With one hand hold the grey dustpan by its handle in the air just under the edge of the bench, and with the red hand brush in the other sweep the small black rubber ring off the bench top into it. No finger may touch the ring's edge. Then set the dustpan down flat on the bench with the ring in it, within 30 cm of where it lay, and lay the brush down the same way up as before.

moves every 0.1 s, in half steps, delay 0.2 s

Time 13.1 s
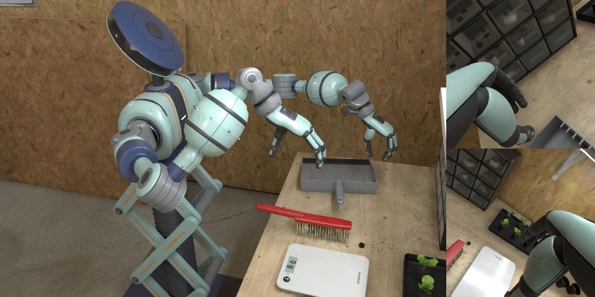C530 R533641476499600499593501464096t515488623i521606624m504606625r487607622e449644460 L609694555496600494413500549028t516475624i521432626m504432625r488431622e541662638

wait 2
Li500499500
Lt514493500i500490501m500495502r500499500
Lt538476493i502467498m500476504r499488502
Lt549457478i504444486m500442496r497466501
Lt536444462i504443475m500431482r496441488
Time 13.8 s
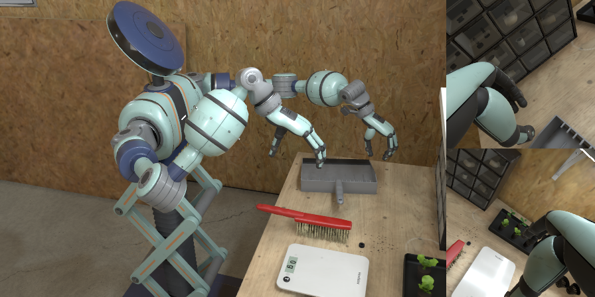C530 R533641476499600499593501464096t515488623i521606624m504606625r487607622e449644460 L609693555496600494413500549030t524472624i522425626m504428627r488431622e541662637

Lt502442456i503462477m500446475r496444480
Lt488460469i502482485m500475483r498466481
Lt491483485i501494495m500488489r499485488
Lt497496496i499506505m500498498r500494493
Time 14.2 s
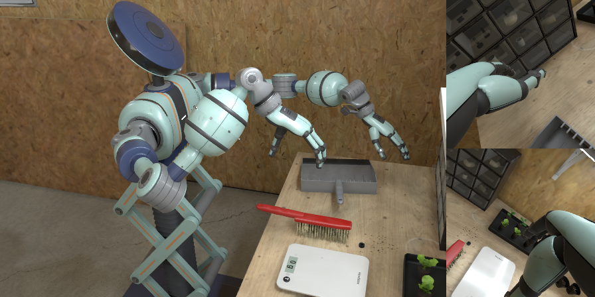C530 R533641476499600499593501464096t515488623i521606624m504606625r487607622e449644460 L609693555496600494413500549033t566407582i526363603m504354609r483367609e541662637

Lt502502502i498529514m501518511r501506504
Lt504505504i497549509m501546515r502532513
Lt503505505i498546499m501556505r503552508
Lt504505504i499530491m500544495r503549497
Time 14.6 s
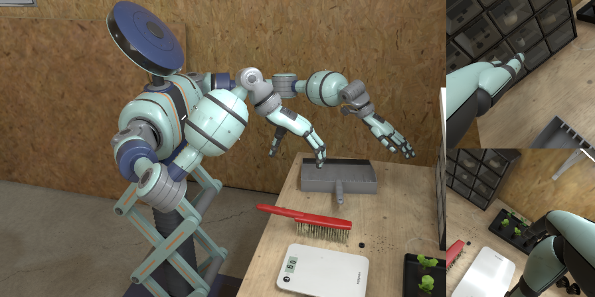C530 R533641476499600499593501464096t515488623i521606624m504606625r487607622e449644460 L609693555496600494413500549013t560398575i525380612m504361613r483364606e541662637

Lr502528493
Lm500508496
Lr500504498
Rt500502501i500499501m500498500r500498500
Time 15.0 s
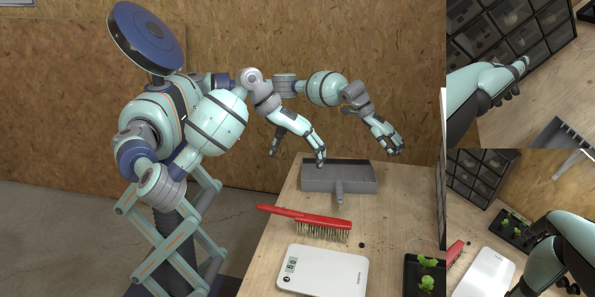C530 R533641476499600499593501464096t515488623i521606624m504606625r487607622e449644460 L609693555496600494413500549000t564404580i523419605m505414612r487419608e541662637

R498502506500506500500t500505501i500495501m500495500r500495500 L492498500498498499500
R502508509501514498500t500508501i500492501m500492500r500492500 L488498499497496497500
R504516516501520498500t500509501i500491501m500490500r500490500e518498509 L484498498495496497500
R507522519502528501500t500510500i500490500m500489500r500490500e520490511 L482496497495494497500
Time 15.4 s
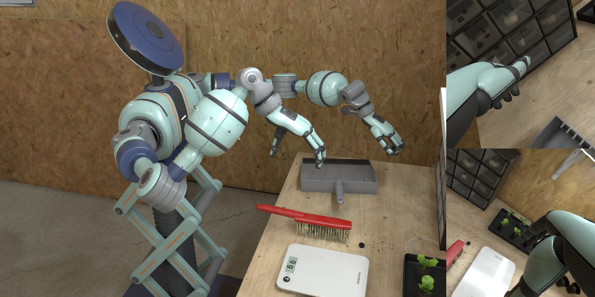C530 R533642476499600500592501461096t515492624i521602625m504603625r488603622e450644460 L609693554497600493412501548000t565404580i523420605m505416611r487422606e541662638

R509524521502534499500t500511500i500490500m500489500r500490500e525486515 L476496496493492494500
R510526523502536499500t500507500i500494500m500494500r500495500e526482517 L473498493491492494500
R510530523501536498500t500512500i500494500m500496500r500494500e526476519 L471500492489492493500
R510530523501538498500t500501500i500499500m500499500r500499500e525472521 L467496491489490493500
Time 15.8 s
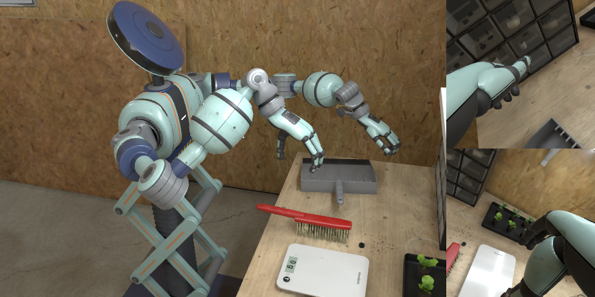C530 R535647480500600501581500442069t515505624i521589626m504589625r488590622e451641461 L606693553501599488410506544000t565404580i523420605m505416611r487422606e541664642

R508528523502538499500t500501500i500497500m500496500r500496500e529472524 L465496491490488491500
R508528523502538499500t501513499i500492500m500495500e532470527 L464498488488488491500
R510530523501538498500t500501500i500499500m500499500r500499500e535472530 L464498488488488491500
R510530523501538498500t500498500i500501500m500499500r500499500e538470535 L463498490488488491500
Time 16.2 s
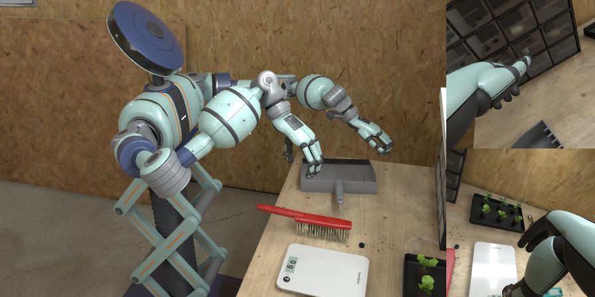C530 R538654485501600501562500421061t515509625i521585626m504586625r488586622e453634465 L599693550509598481408515536000t565404580i523420605m505416611r487422606e541667646

R510532523502538499500e539470539 L463500490490488491500
R510532523502538499500e542470542 L464500488490488489500
R510534523501538498500e546474545 L464498486490488489500
R510534523501538498500t500499500e547476550 L464500488490488489500
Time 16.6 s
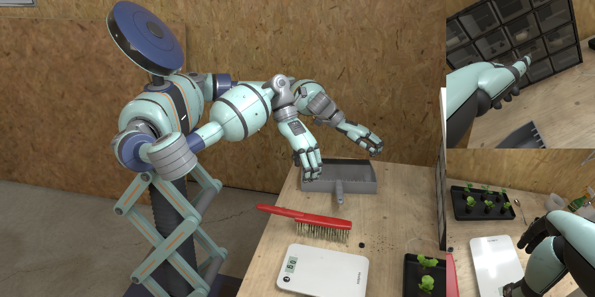C530 R541661489503600501537500407059t515510625i521584626m504584625r488585622e458626471 L593693548518595473406525525000t565404580i523420605m505416611r487422606e540670648

R510534523501538498500e548480552 L464504488490488489500
R510534523501538498500e551482557 L464504488490488489500
R510538523501536498500e552486560 L466502489490488489500
R508542523499538498500e555502556 L468506489492490490500
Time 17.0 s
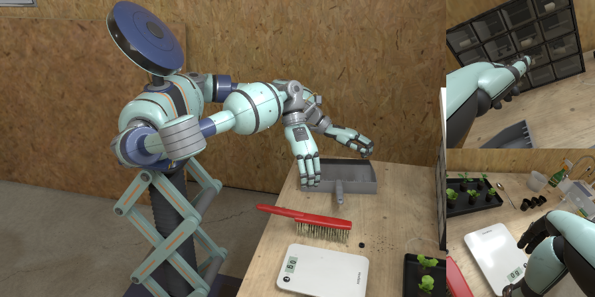C530 R544668494505600501509500400059t515510625i521584626m504584625r488585622e465619481 L586693545529590468407534514000t565404580i523420605m505416611r487422606e540673646

R508544523499538498500 L472506490494492490500
R510550523501536498500 L473508491494492490500
R509558519501532498500 L479512492496492493500e497514481
R506560516500526500500 L485514496497496495500e498510485
